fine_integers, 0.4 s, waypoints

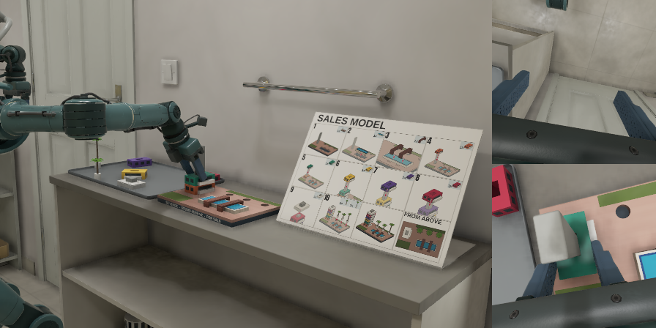R 505 -451 873, 50 -2 -87, -4 -100 0, 45. L 324 262 985, 0 0 -100, 0 100 0, 110. Base. Camera -483 -1540 1216, 72 66 -21, 68 -74 2
50523,-45143,87324,30264,-675,8134,4462,32383,26177,98530,-7,-31414,28,11000,0,0,0

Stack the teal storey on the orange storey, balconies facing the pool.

50523,-45143,87324,30330,-591,8153,5462,32372,26155,98501,-6,-31416,27,11000,-5,13,1
